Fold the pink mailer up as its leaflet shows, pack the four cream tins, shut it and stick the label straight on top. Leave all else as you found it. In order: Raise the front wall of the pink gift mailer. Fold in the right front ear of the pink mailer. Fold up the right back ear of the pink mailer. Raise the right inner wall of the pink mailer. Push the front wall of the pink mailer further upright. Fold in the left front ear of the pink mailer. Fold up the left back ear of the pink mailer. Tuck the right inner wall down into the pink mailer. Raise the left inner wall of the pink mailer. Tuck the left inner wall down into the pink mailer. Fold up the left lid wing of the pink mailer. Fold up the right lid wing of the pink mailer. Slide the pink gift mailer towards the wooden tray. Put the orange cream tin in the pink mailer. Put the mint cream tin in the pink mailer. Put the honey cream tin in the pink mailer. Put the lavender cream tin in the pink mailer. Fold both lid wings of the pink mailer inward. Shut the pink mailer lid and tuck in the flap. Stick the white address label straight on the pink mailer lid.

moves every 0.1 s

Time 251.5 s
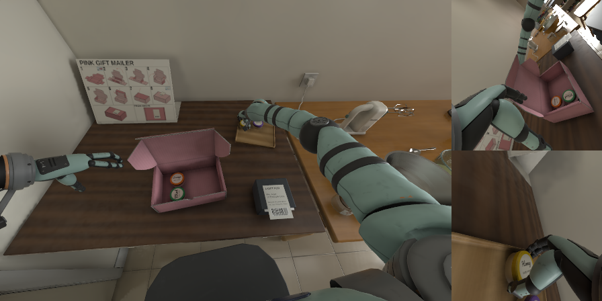C552 R530638410524595519441498581056t513506604i517578605m503572605e562567322 L424586302504598521425517437080t513510603i517413605m503410605e367556218 E489543

Rt500515499i501488500m500495499
Rt500513499m500494499
Ri501487500m501492498
Rt499510499m501489498
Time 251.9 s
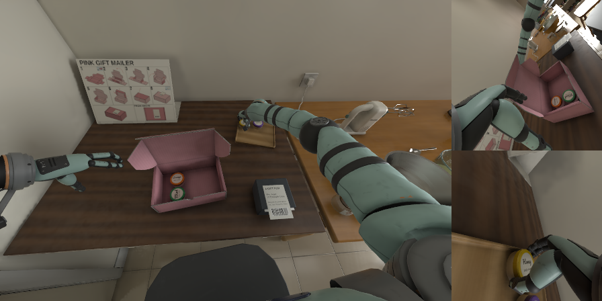C552 R530638410524595520441498581050t514512605i517575605m503573606e562567322 L424586302504598521425517437080t513510603i517413605m503410605e367556218 E489543

Ri501489500m501488498
R502499497t500512499i500493500
R502494498
R502487498e503489502
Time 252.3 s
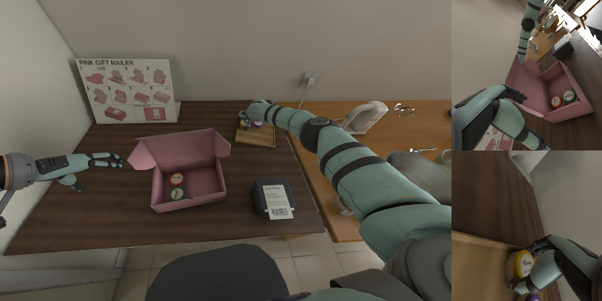C552 R530638409525595519441500581048t513510605i518571605m503571605e562566322 L424586302504598521425517437080t513510603i517413605m503410605e367556217 E489543

R501477498
R501471494500499500500t500514498i499495500m500492499
R504476479500494500500
R508486463500489500500
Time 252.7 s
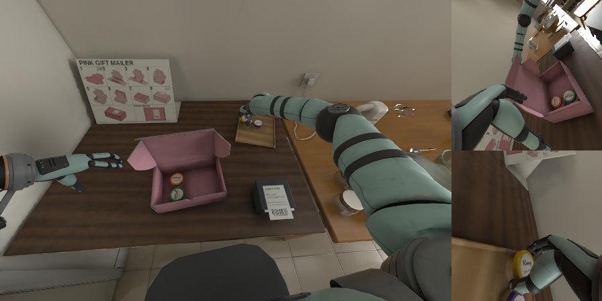C552 R531628406525595520438500579048t513510605i518571605m503571605e571556322 L425586302504598521425517437080t513510603i517413605m503410605e367556217 E489543

R510491452500487500500
R510491447500486500500
R509491446499486501500
R507491447499487501500e534485483
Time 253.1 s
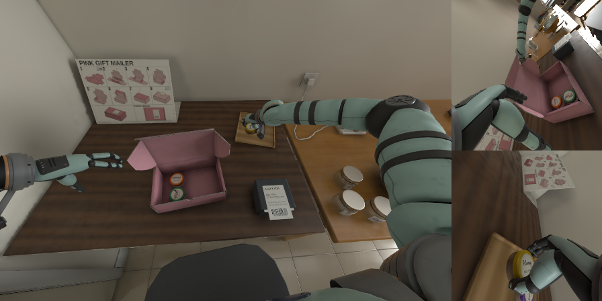C552 R534624385520595525424499565048t513510605i517571605m503571605e592548316 L424586302504598521425517437080t513510603i517413605m503410605e366556217 E489543

R505491447499487500500e532487481
R503491447499487500500e528489481
R500491447500487501500
R497490447500488501500
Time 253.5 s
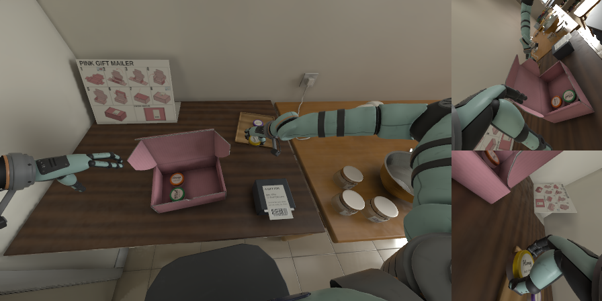C552 R535621363514594529413498549048t513510605i517571605m503571605e606543307 L424586302504598521425517437080t513510603i517413605m503410605e366556217 E489543

R494490448499489501500
R490489450499489501500
R485489451499490500500
R479489453499491500500
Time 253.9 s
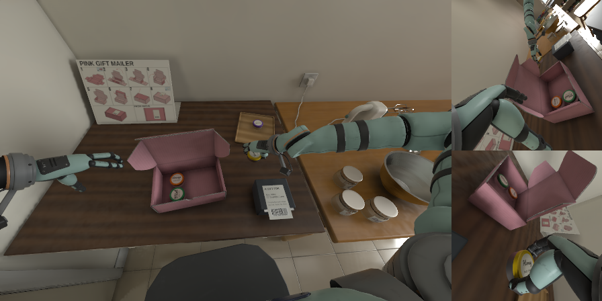C551 R531616341509595531406498535048t513510605i517571605m503571605e612541301 L424586302504598521425517437080t513510603i517413605m503410605e366556218 E489543

R472490458499492501500
R465491463499494500500
R459492470499496500500e471509526
R455494478499497500500e461510530
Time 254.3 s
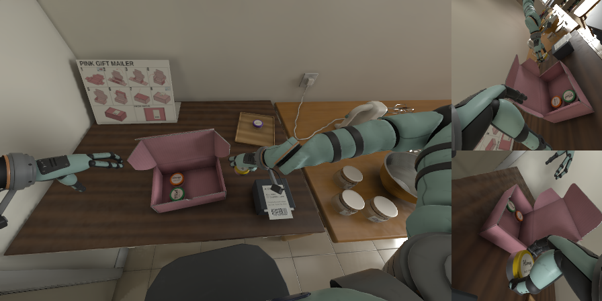C551 R516613325506595531403498526048t513510605i517571605m503571605e605544308 L424586302504598521425517437080t513510603i517413605m503410605e366556218 E489543

R451498486e453512531
R450501493499500500500
R450505499499501499500
R452508504500502499500
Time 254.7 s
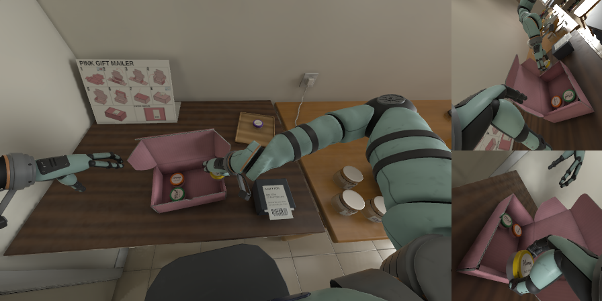C552 R494614322507595529403500525048t513510605i517571605m503571605e582550320 L424586302504598521425517436080t513510603i517413605m503410605e367556218 E489543

R461508506501502500500
R473507506
R487504504
hold
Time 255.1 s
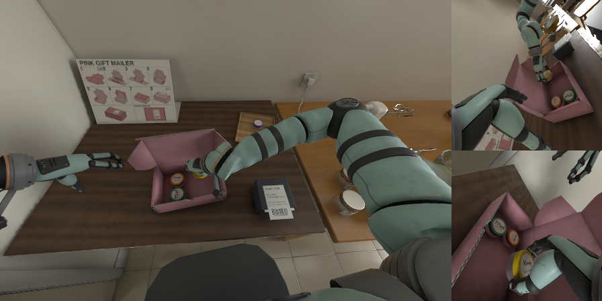C552 R481618324509595530404500527048t513510605i517571605m503571605e569554323 L425586302504598521425517436080t513510603i517413605m503410605e367556218 E489543

hold
hold
R499507509
R498517518t499513498m502491499
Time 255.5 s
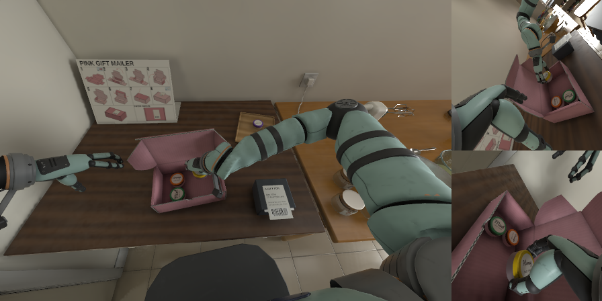C551 R481619326508595530404500527048t513510605i517571605m503571605e569556323 L424586302504598521425517437080t513510603i517413605m503410605e367556218 E489543

R498523516
R499527510
R501532505e494521497
R501534500
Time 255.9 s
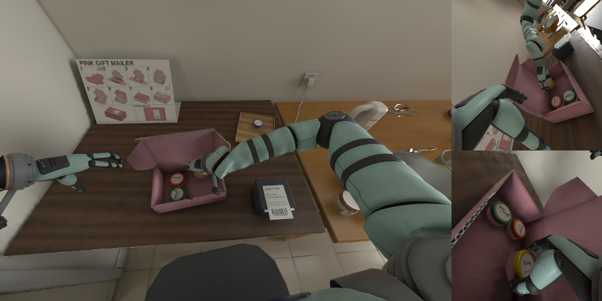C552 R480632331508595530404500527049t513510604i518571605m504571605e568563322 L424586302504598521425517437080t513510603i517413605m503410605e367556217 E489543

R501524499
R501512499t500510499i499496500m500493499
R501504499t500503500i500499500m500498500
Rt500499500i500501500m500501500
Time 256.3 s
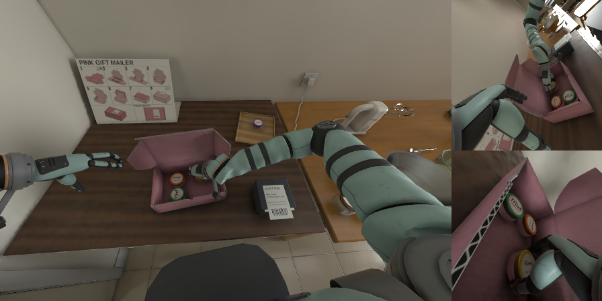C552 R480639331508595530404500527049t512510604i517571605m504571606e567568321 L424586302504598521425517437080t513510603i517413605m503410605e367556218 E489543

Rt501499500i500501500m500502500
Rt501498500i500502500m500503500
Rt500498500i500503500m500503500
Rt500493500i500506500m500506500
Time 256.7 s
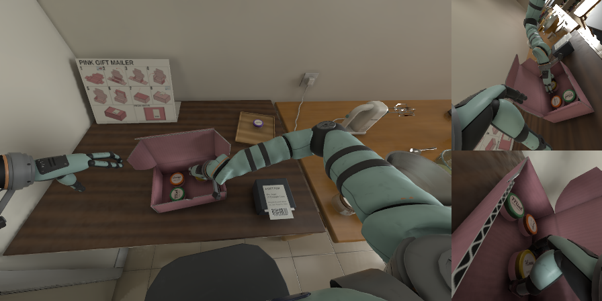C552 R480639331508595530404500527053t513508604i517574605m504574606e567569320 L424586302504598521425517437080t513510603i517413605m503410605e367556217 E489543

Rt500492500
Rt500494500i500503500
hold
Rm499500500
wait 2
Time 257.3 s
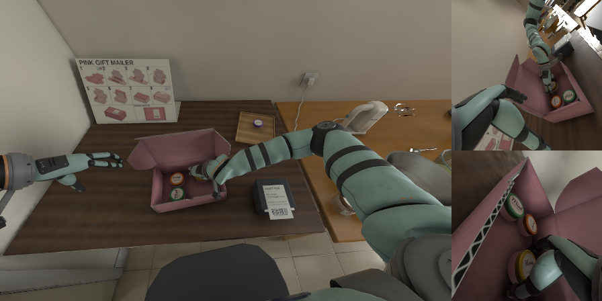C552 R480639331508595530404500527065t513501604i517578605m503578606e567569320 L424586302504598521425517437080t513510603i517413605m503410605e367556217 E489543

R501482499
R501466499
R502459495
R505458489500501499500t500497500i500502500m500502500
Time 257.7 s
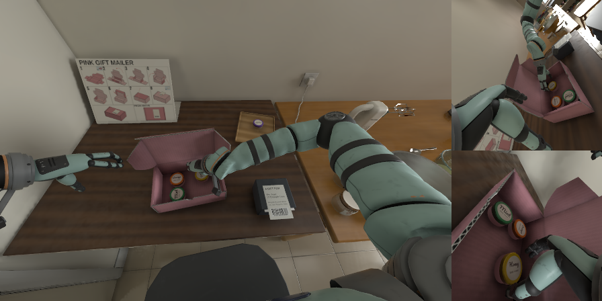C552 R480628330508595530404499527065t513500604i517578605m503578606e569561322 L424586302504598521425517437080t513510603i517413605m503410605e367556217 E489543

R516466482498502499500t500495500i500505500m500505500e512474502
R528475477496504500500e523479498
R538482478495504500500
R544486481495504500500
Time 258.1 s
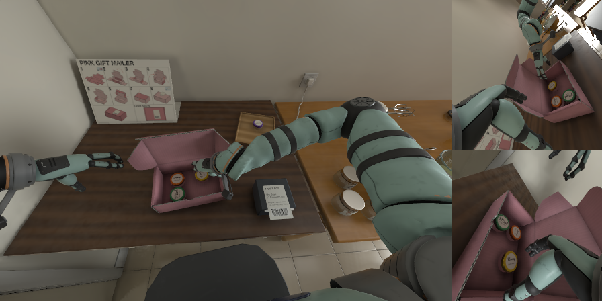C551 R491616322509596526405501531075t513496604i517583605m503583606e578552321 L425586302504598521425517437080t513510603i517413605m503410605e367556218 E489543

R548492488496505499500
R550496497496506499500
R549500506496507499500
R548504515497508498500
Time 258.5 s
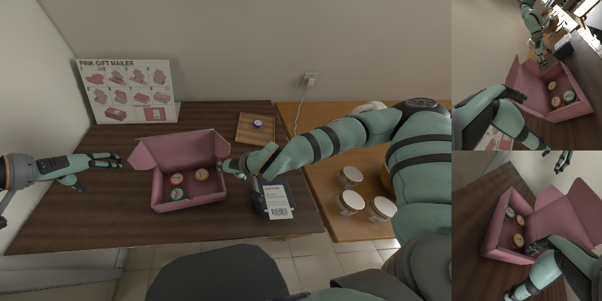C552 R512614320512597519408504539075t513495604i517583605m503583606e598547313 L424586302504598521425517437080t513510603i517413605m503410605e367556218 E489543

R544506524498510499500
R539507531498511499500e522489482
R533507536499511499500
R528507540499512499500
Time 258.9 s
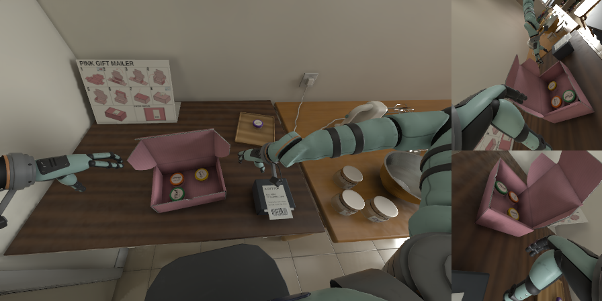C551 R529618333516598514415506553075t513495604i517583605m503583606e609543305 L424586302504598521425517437080t513510603i517413605m503410605e366556218 E489543

R523506543500513500500
R520505545500513500500
R517505546500513501500
R514504547501514501500
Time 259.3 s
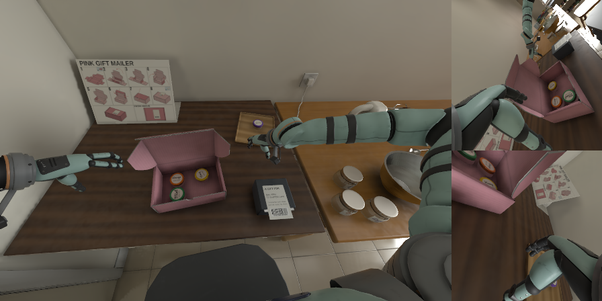C552 R538621353517598509428507569075t513495604i517583605m503583606e608544305 L424586302504598521425517437080t513510603i517413605m503410605e366556218 E489543

R512503548501514501500
R510503548501514501500e481505515
R509502549502515501500
R507501549502515502500
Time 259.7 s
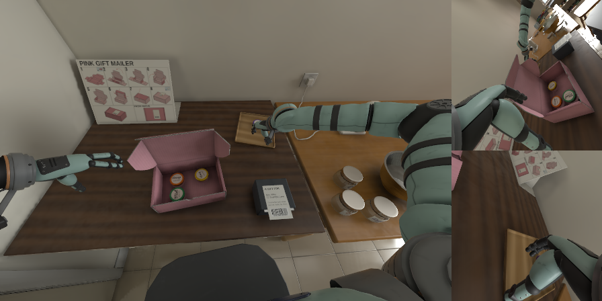C551 R543623375517598506444505583075t513495604i517583605m503583606e601546311 L424586302504598521425517437080t513510603i517413605m503410605e366556218 E489543

R506501549502515502500
R506501549502514502500
R506500549502514502500
R505500547502515502500
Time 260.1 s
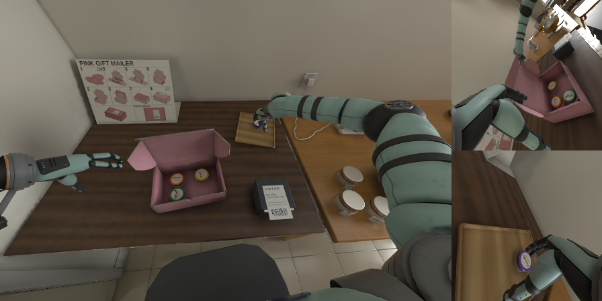C552 R546624397515599503464502593075t513495604i517583605m503583606e588552318 L424586302504598521425517437080t513510603i517413605m503410605e366556217 E489543

R504499540502512501500
R502499529502509501500
R500499514
hold
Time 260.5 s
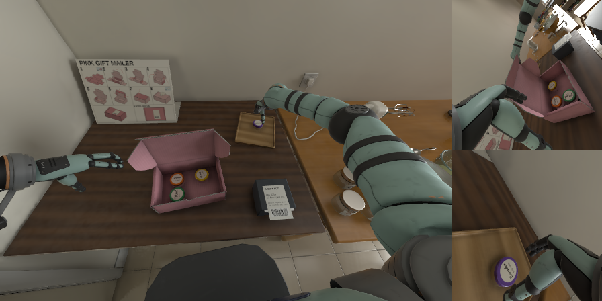C552 R548624410513599502477501597075t513495604i517583605m503583606e575557321 L424586302504598521425517436080t513510603i517413605m503410605e367556217 E489543

hold
hold
hold
hold
hold
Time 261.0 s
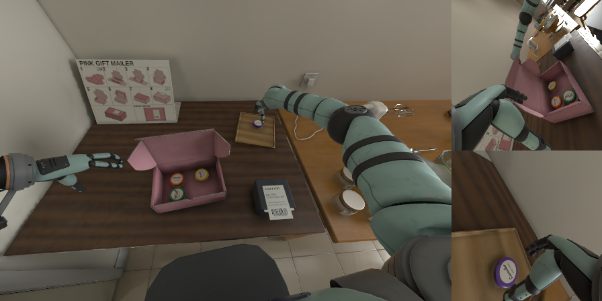C552 R547624410513599503477500597075t513495604i517583605m503583606e575557321 L424586302504598521425517437080t513510603i517413605m503410605e367556217 E489543

R500498497
R500498497
hold
hold
